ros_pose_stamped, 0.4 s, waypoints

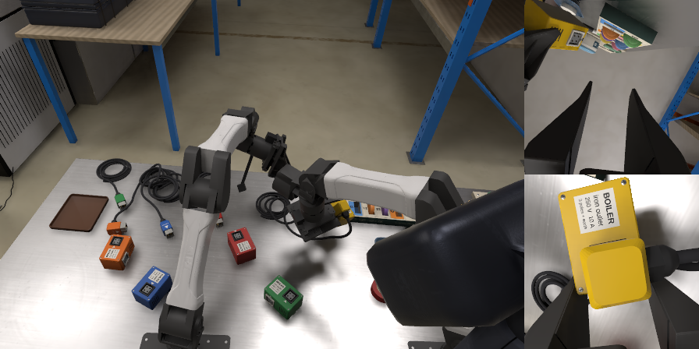R 379 -40 93, 35 -15 -93, -87 -42 -26, 55. L 500 61 127, -11 -92 -37, 97 -1 -25, 38. Camera -239 135 817, 73 1 -68, 2 -100 2
right_pose: {position: {x: 0.3790, y: -0.0401, z: 0.0933}, orientation: {x: -0.821, y: 0.537, z: -0.191, w: 0.031}}
right_gripper: {position: 0.0547}
left_pose: {position: {x: 0.5000, y: 0.0606, z: 0.1266}, orientation: {x: 0.538, y: 0.630, z: -0.466, w: 0.311}}
left_gripper: {position: 0.0380}

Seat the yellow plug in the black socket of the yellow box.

right_pose: {position: {x: 0.4012, y: -0.0205, z: 0.0777}, orientation: {x: -0.905, y: 0.358, z: -0.231, w: 0.005}}
right_gripper: {position: 0.0447}
left_pose: {position: {x: 0.4824, y: 0.0438, z: 0.1230}, orientation: {x: 0.546, y: 0.623, z: -0.486, w: 0.280}}
left_gripper: {position: 0.0080}
